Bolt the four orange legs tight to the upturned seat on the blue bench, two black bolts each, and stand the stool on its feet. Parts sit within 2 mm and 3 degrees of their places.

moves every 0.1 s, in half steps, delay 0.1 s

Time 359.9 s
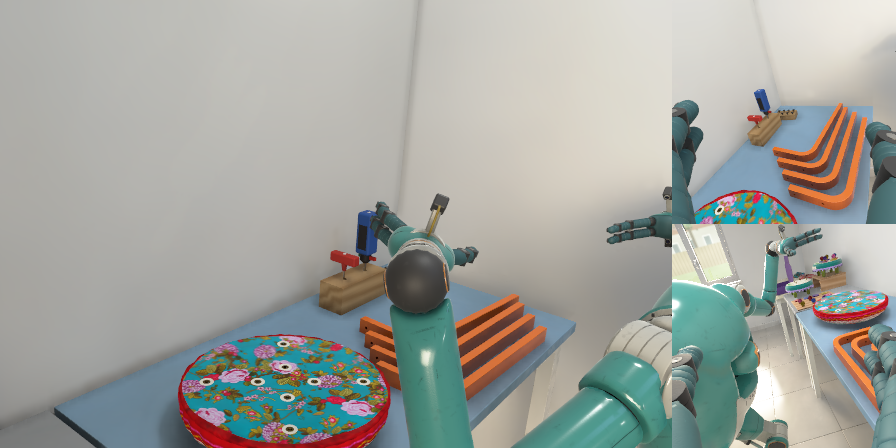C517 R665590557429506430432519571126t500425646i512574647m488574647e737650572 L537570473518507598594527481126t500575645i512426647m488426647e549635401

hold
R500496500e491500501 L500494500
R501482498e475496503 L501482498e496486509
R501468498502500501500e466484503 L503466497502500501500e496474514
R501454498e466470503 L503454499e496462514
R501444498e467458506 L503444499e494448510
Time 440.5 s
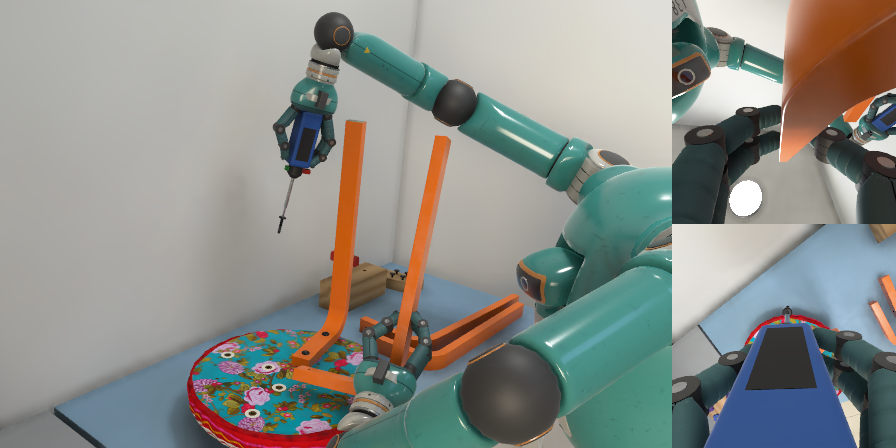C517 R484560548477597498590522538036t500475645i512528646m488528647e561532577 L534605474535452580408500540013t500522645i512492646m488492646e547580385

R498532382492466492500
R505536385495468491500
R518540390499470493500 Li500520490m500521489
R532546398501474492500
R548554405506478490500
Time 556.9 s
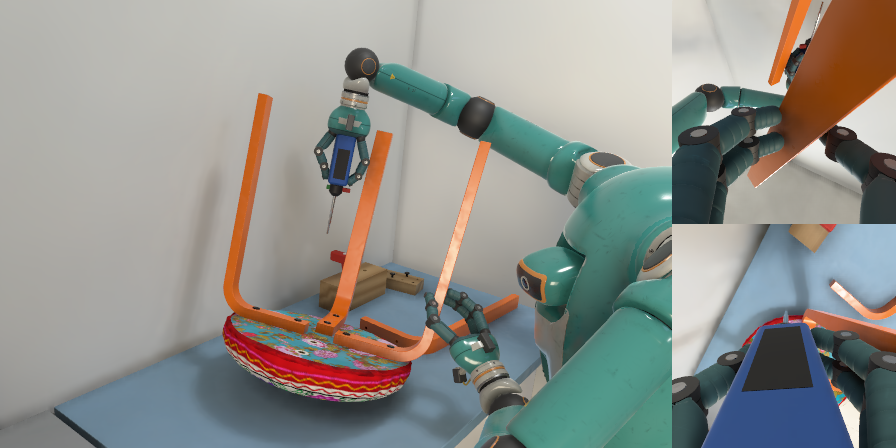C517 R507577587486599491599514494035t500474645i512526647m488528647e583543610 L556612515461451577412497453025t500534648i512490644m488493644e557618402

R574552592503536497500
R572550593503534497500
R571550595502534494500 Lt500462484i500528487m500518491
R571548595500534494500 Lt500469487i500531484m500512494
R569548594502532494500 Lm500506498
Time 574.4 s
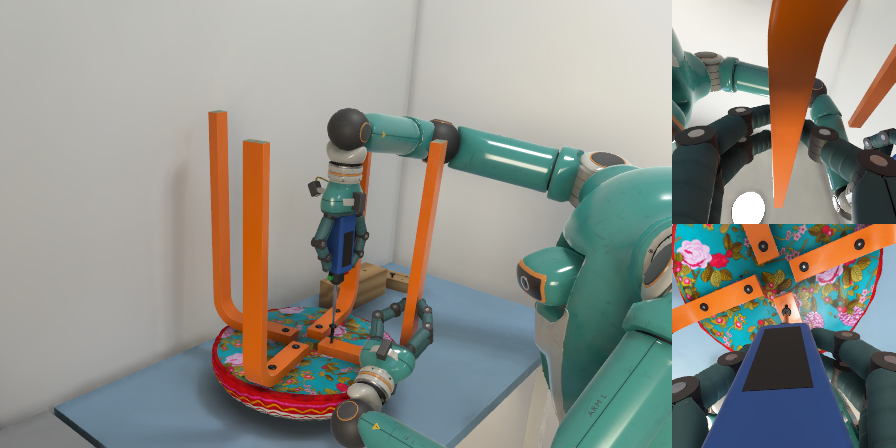C517 R506599517499600497568503573036t500474645i512527646m488528647e554552574 L539611499540451578410496544013t500516644i512487646m488487646e570630405

R500506500
R500508500 L500498500
R500508500
R500508500
R501510498 L500498500
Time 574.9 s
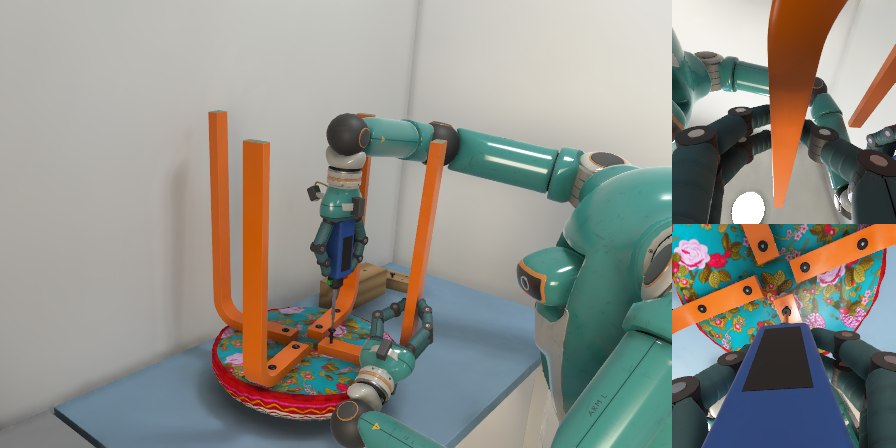C517 R506602517499600497568503573036t500474645i512527646m488528647e554553574 L539611499540451578410497544013t500516644i512487646m488487646e570630405

R501510498
R500508500 L500500500
R500504500
R500502500
hold
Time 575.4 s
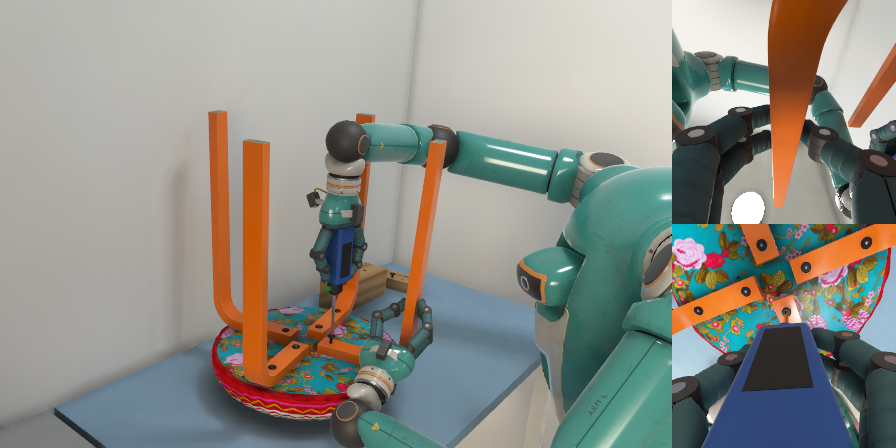C517 R506604517499600497568503573036t500474645i512527646m488528647e554555574 L539611499540451578410497544013t500516644i512487646m488487646e570630405

hold
hold
R501500498
R501506498
R500512500
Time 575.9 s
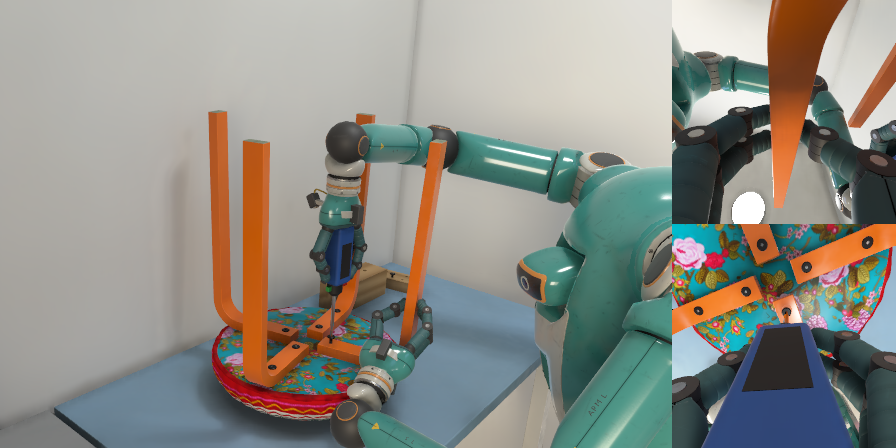C517 R506605517499600497568503573036t500474645i512527646m488528647e554555574 L539611499540451578410496544013t500516644i512487646m488487646e570630405

R500516500502500501500
R499520502 L500500500
R499522502
R499524502t500529487i500477493
hold
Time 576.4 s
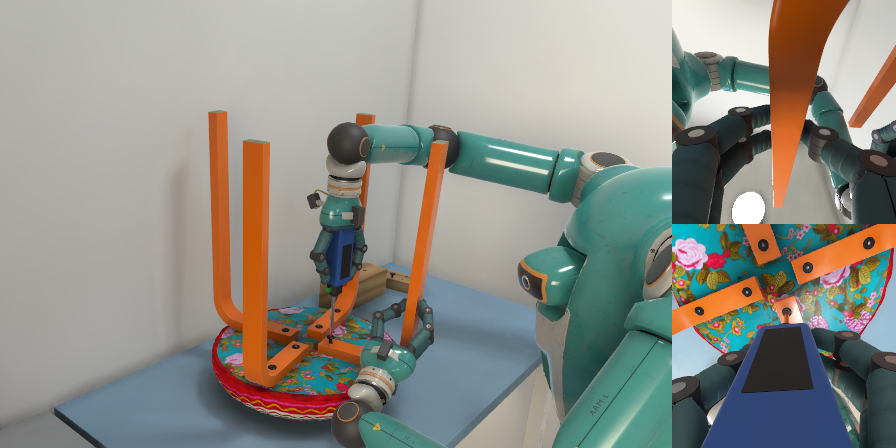C517 R506605516498600497568504574036t500474645i512527646m488528647e554555574 L539611499540451578410496544013t500516644i512487646m488487646e570630405

hold
hold
hold
hold
hold
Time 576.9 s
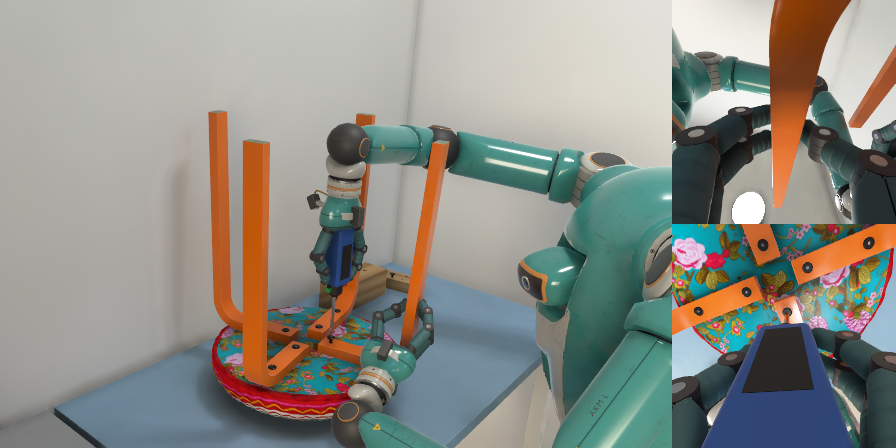C517 R506605516498600497568503574036t500475645i512527646m488528646e554555574 L539611499540451578410496544013t500516644i512487646m488487646e570630405

hold
hold
hold
hold
R499522502
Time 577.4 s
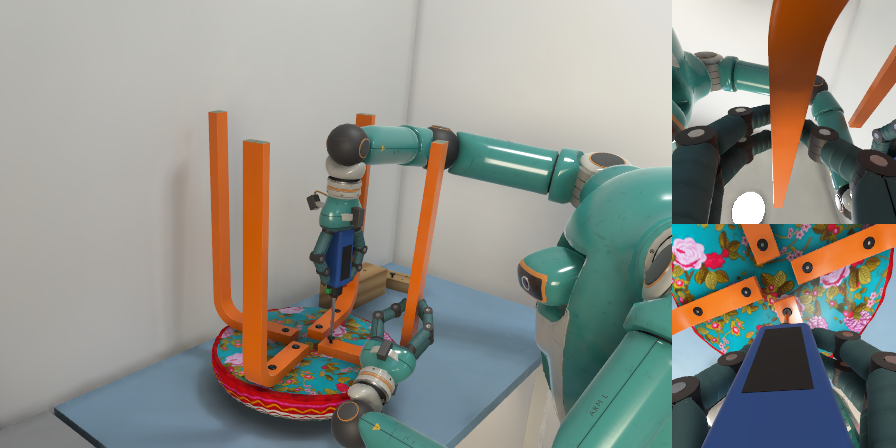C517 R506606516498600497568503574036t500475645i512527646m488528646e554555574 L539611499540451578410496544013t500516644i512487646m488487646e570630405

hold
R499522502
R499522502
R499524502
hold
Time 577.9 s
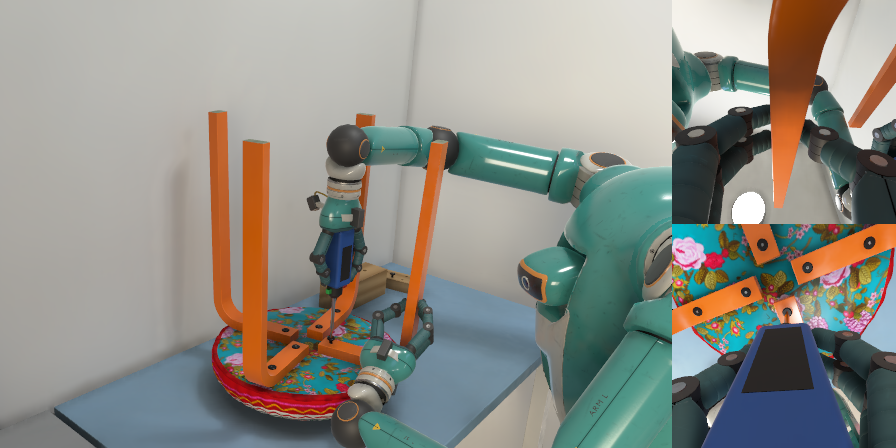C517 R506606516498600497568503574036t500475645i512527646m488528646e554555574 L539611499540451578410496544013t500516644i512487646m488487646e570630405

hold
hold
hold
R499524502
hold
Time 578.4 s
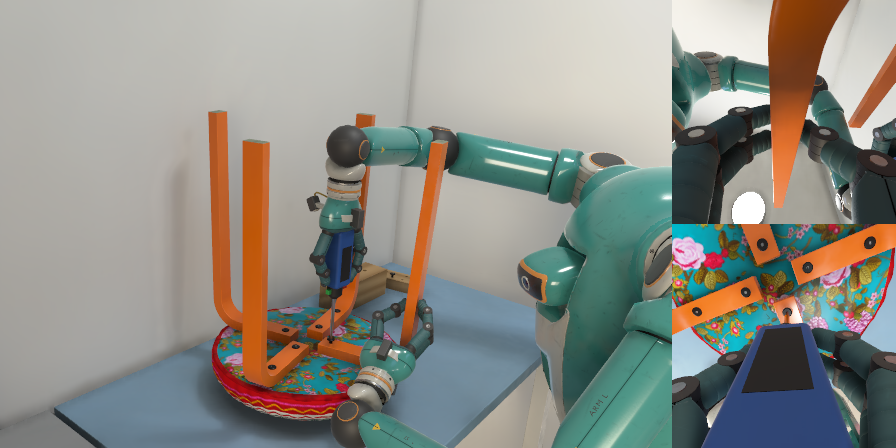C517 R506606516498600497568503574036t500475645i512527646m488528646e554555574 L539611499540451578410496544013t500516644i512487646m488487646e570630405

hold
hold
R499524502
hold
R499524502
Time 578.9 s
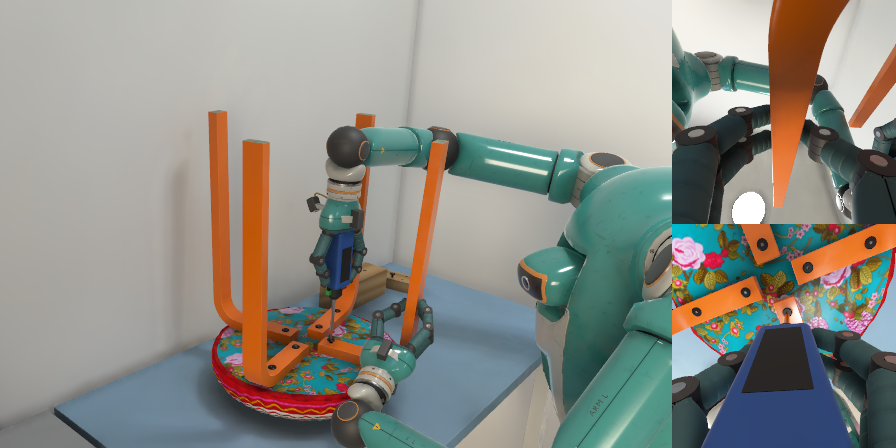C517 R506607516498600497568503574036t500475645i512527646m488528646e554556574 L539611499540451578410496544013t500516644i512487646m488487646e570630405

R499524502
hold
R499524502
R499524502
R499526502 Lt500475488i500523488
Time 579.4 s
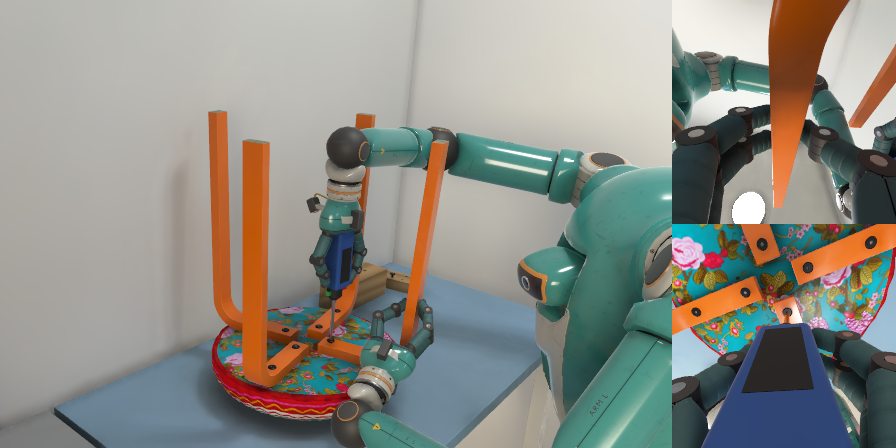C517 R506607516498600498568503574036t500475645i512527646m488528646e554556574 L539611499540451578410496544013t500516644i512487646m488487646e570630405

hold
hold
hold
hold
R499518502
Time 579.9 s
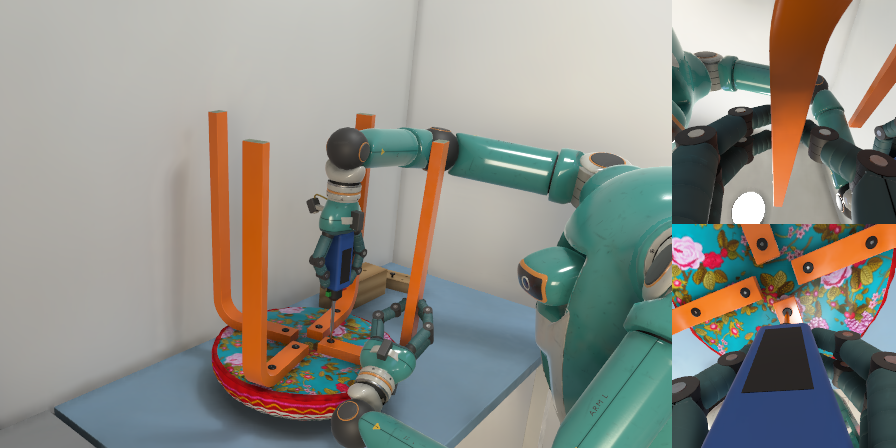C517 R506607516498600498568503574036t500475645i512527646m488528646e554556574 L539611499540451578410496544013t500517645i512487646m488487646e570630405

R499510502
R498494504
R495476507
R486450513500502504500
R473432523501502507500
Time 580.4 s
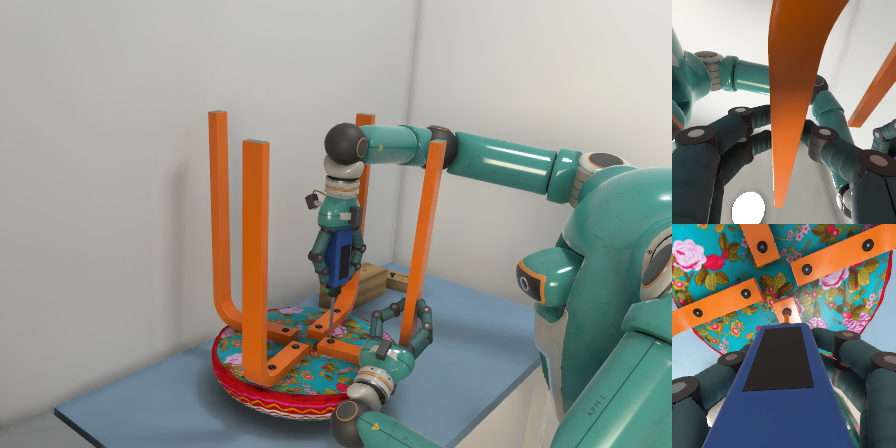C517 R505604517498600498568503573036t500475645i512527646m488528647e554555574 L539611499540451578410496544013t500517645i512487646m488487646e570630404

R459424535503502508500
R448420547504504510500
R443418558506508511500
R446422566504512510500
R457432577501520509500
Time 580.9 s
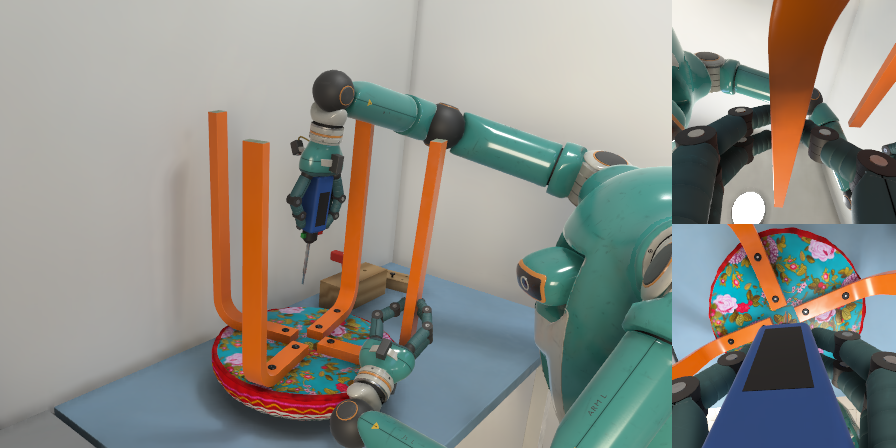C517 R492582530489599502571507570036t500475645i512527646m488528647e555543572 L539611499540451578410496544013t500517645i512487646m488487646e570630405

R468444591499528508500
R484456606495538507500
R495466615491544505500
R500470619490548504500
R502472620490550504500
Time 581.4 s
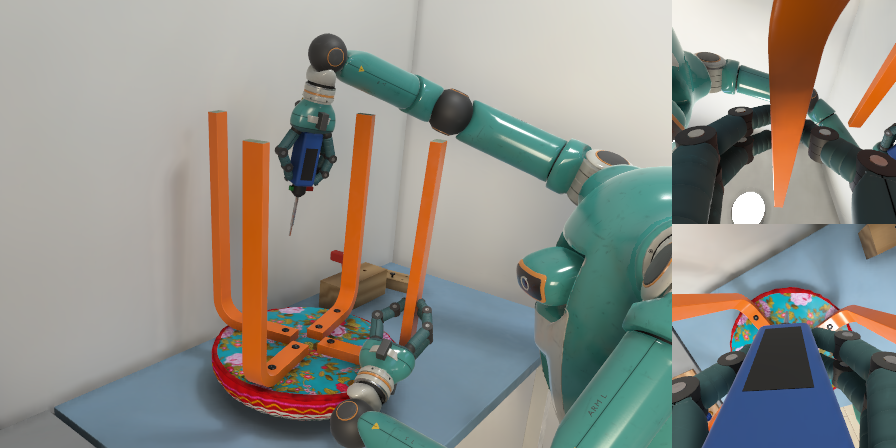C517 R486569558483599502589514543036t500475645i512527646m488528647e560537580 L539611499540451578410496544013t500517645i512487646m488487646e570630405

R508482614492548503500
R517494609493544501500
R533512603494542500500
R549530596494540498500
R561546588497536497500
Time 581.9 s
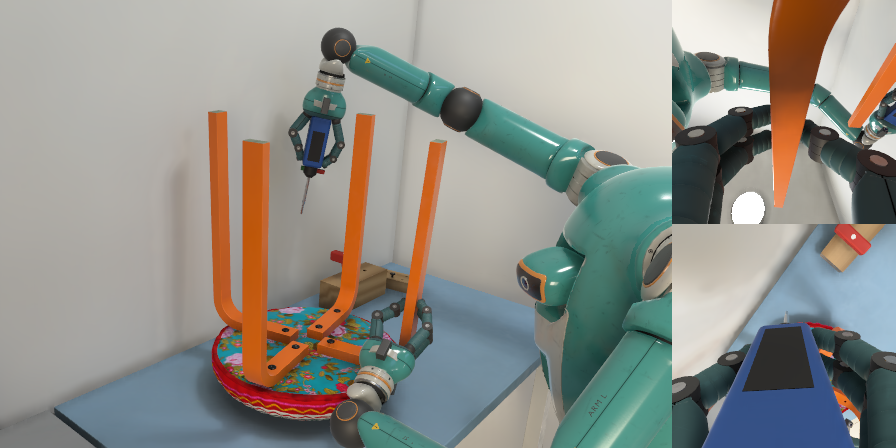C517 R492568588482598502598517500036t500475645i512527646m488528647e569537594 L539611499540451578410497544013t500517645i512487646m488487646e570630405

R569556583498534495500
R574562581496534494500
R574562581496534494500
R574560583497532492500
R572560582496532494500
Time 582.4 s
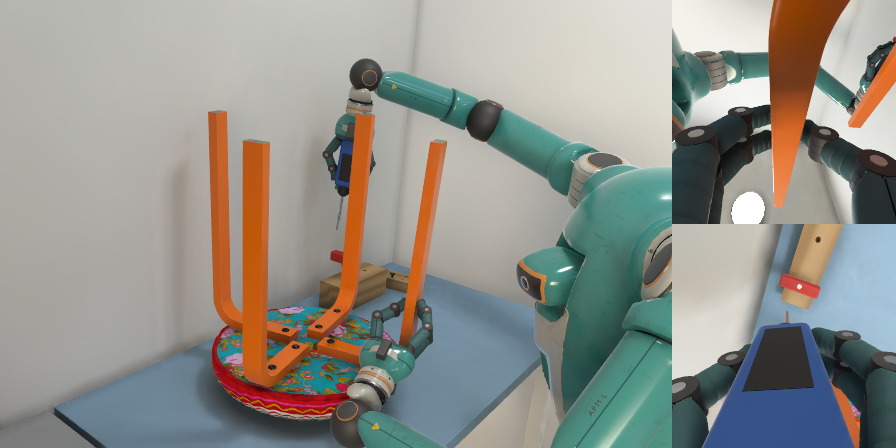C517 R512584611488599504594512468036t500475645i512527646m488528647e588544614 L539611499540451578410497544013t500517645i512487646m488487646e570630405

R573560580498534495500
R574560581496534494500
R574560583496534494500
R574560583496534494500
R570558577498532495500
